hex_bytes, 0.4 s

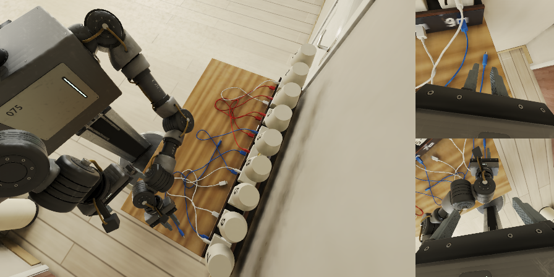R -252 518 37, 0 100 0, -67 0 -74, 110. L -175 816 -70, 37 76 -53, -82 0 -58, 25. Camera 1728, -4 94 34, 100 4 0

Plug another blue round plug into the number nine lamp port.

7FF80180080080080000084A80A8B48378027BEC67
